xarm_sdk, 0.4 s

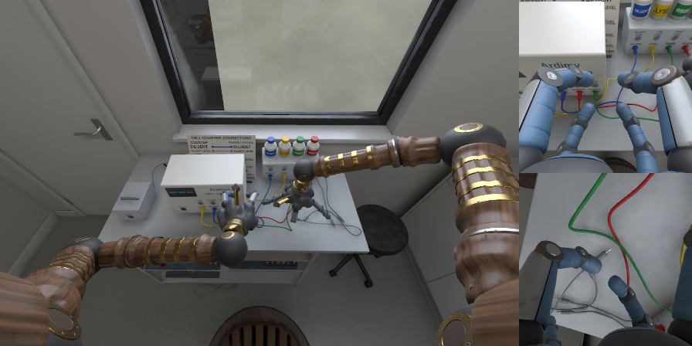R 585 -160 904, -1 0 -100, 97 -26 -1, 21, tips 0 -21 163, 144 0 160, 0 20 163, -146 0 158. L 526 69 1074, 82 0 -58, 41 -71 58, 56, tips 0 38 179, 38 0 179, 0 -38 179, -38 0 179. Base. Head 0 50. Camera 114 0 1746, 64 0 -77, 0 -100 0
right.set_servo_cartesian([585.2, -160.3, 904.0, -179.3, 0.4, 75.0])
right.set_gripper_position(93)
right.move_thumb(0.0, -20.9, 162.8)
right.move_index(143.6, 0.0, 159.7)
right.move_middle(-0.4, 20.2, 163.1)
right.move_ring(-145.5, 0.0, 157.6)
left.set_servo_cartesian([526.4, 69.0, 1074.0, 134.7, -35.2, 60.1])
left.set_gripper_position(245)
left.move_thumb(0.0, 37.9, 178.9)
left.move_index(37.6, 0.2, 178.8)
left.move_middle(-0.2, -38.0, 178.8)
left.move_ring(-38.3, 0.3, 179.3)
base.move(0.0, 0.0, 0.0)
head.move(0.1, 50.1)

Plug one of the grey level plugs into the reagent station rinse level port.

right.set_servo_cartesian([592.1, -156.9, 835.7, -179.9, 0.1, 72.1])
right.set_gripper_position(94)
right.move_thumb(0.0, -20.9, 162.9)
right.move_index(146.9, 0.0, 156.5)
right.move_middle(-0.4, 20.5, 163.3)
right.move_ring(-145.6, 0.0, 157.5)
left.set_servo_cartesian([526.6, 69.1, 1073.7, 134.7, -35.1, 60.1])
left.set_gripper_position(244)
left.move_index(37.5, 0.3, 178.8)
left.move_middle(-0.4, -38.2, 178.7)
left.move_ring(-38.2, 0.4, 179.3)
base.move(0.1, 0.1, 0.0)
